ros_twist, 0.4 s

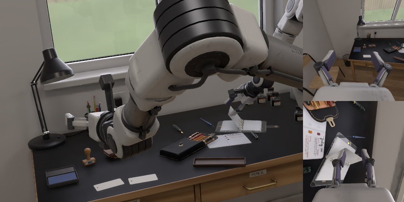R 570 -650 106, 71 -24 -66, 52 -45 73, 45. L 576 319 394, 82 -57 -7, -57 -81 -11, 96. Camera -8 1068 691, 47 -84 -28, -88 -47 -9

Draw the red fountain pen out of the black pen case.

right_twist: {linear: {x: 0.032, y: 0.009, z: -0.017}, angular: {x: 0.03, y: 0.04, z: 0.01}}
right_gripper: {position: 0.045}
left_twist: {linear: {x: 0.000, y: 0.001, z: 0.000}, angular: {x: 0.00, y: 0.00, z: 0.00}}
left_gripper: {position: 0.096}
